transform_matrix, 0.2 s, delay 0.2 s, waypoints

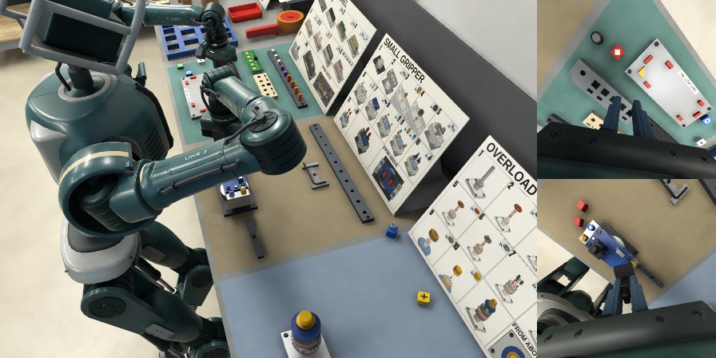R 292 -12 178, 0 0 -100, 82 -57 0, 13. L 350 447 109, 0 0 -100, -53 85 0, 20. Base. Camera 200 -889 938, 14 71 -69, 96 -26 -7
right matrix: 0.570 0.822 0.002 0.292 0.822 -0.570 0.003 -0.012 0.003 0.000 -1.000 0.178; gripper: 0.013
left matrix: -0.851 -0.526 0.001 0.350 -0.526 0.851 0.002 0.447 -0.002 0.002 -1.000 0.109; gripper: 0.020
base: 0.000 0.000 0.000

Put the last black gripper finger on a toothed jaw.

right matrix: 0.961 0.278 -0.001 0.291 0.278 -0.960 0.007 0.011 0.000 -0.007 -1.000 0.187; gripper: 0.000
left matrix: -0.855 -0.518 0.001 0.350 -0.518 0.855 0.000 0.448 -0.001 0.000 -1.000 0.109
